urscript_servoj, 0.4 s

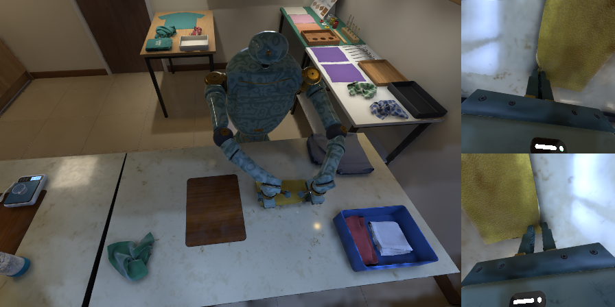R joints 92 2 -99 47 119 -94 -18, 604 -44 26, -6 -1 -100, 100 3 -6, 16. L joints 75 21 -66 62 104 -115 -15, 597 181 18, -10 0 -99, -99 -2 10, 4. Torso joints 241. Base. Camera 1018 -240 981, -61 5 -79, 9 100 -1
servoj([1.5973, 0.0313, -1.7319, 0.8183, 2.0752, -1.6402, -0.3088]) # right
rq_move(219) # right
servoj([1.3134, 0.3716, -1.1586, 1.0849, 1.8082, -2.0034, -0.2611]) # left
rq_move(247) # left
set_torso([0.241])
set_base([0.000, 0.000, 0.0000])

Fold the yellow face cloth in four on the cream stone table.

servoj([1.6092, 0.0608, -1.7464, 0.8910, 2.0458, -1.6085, -0.2758]) # right
rq_move(184) # right
servoj([1.3118, 0.3710, -1.1595, 1.0833, 1.8055, -2.0017, -0.2612]) # left
rq_move(253) # left
